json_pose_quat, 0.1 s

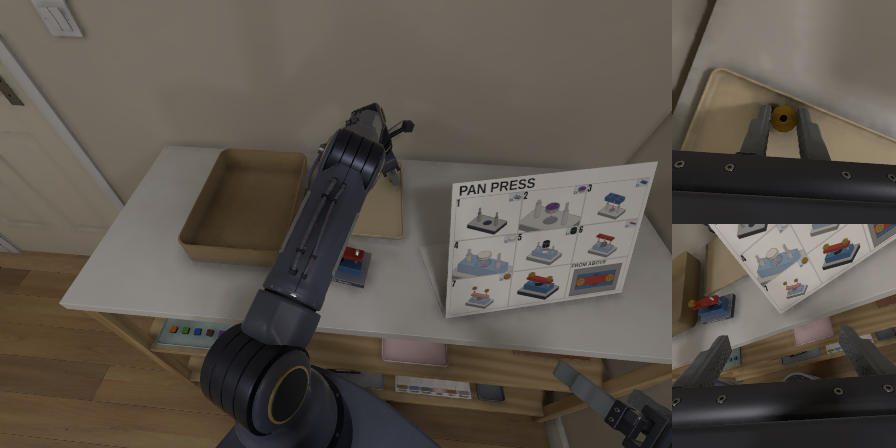R 306 -149 255, 52 56 -64, 42 -82 -38, 110. L 702 356 23, 32 -27 -91, -64 -77 0, 26. Base. Head 38 51. Camera 32 48 685, 50 39 -78, 62 -79 0
{"right": {"position": [0.306, -0.149, 0.255], "rotation": [0.264, -0.896, -0.136, -0.331], "gripper": 0.110}, "left": {"position": [0.702, 0.356, 0.023], "rotation": [0.076, 0.918, -0.334, 0.201], "gripper": 0.026}, "base": [0.000, 0.000, 0.000], "head": [0.665, 0.887]}

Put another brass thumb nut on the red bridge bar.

{"right": {"rotation": [0.264, -0.895, -0.136, -0.332]}, "left": {"position": [0.693, 0.353, 0.040], "rotation": [0.075, 0.920, -0.328, 0.202], "gripper": 0.020}, "head": [0.662, 0.887]}
